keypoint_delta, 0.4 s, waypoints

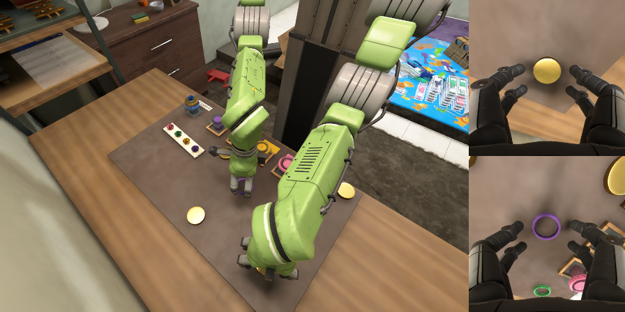R 11 546 304, 0 100 1, 18 -1 98, 67, tips 19 -41 147, 18 42 147, -18 42 147, -18 -42 147. L 58 547 85, 0 100 0, 97 0 -24, 64, tips 19 40 146, 18 -40 146, -18 -40 147, -18 39 146. Base. Camera 606, -3 81 58, 100 3 0

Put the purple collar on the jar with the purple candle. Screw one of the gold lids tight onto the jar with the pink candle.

R501512500501500503500500494t500503500i500497500m500498500r500503500 L501511501495501500503501498t500497500i500503500m500503500r500497500 B500500500
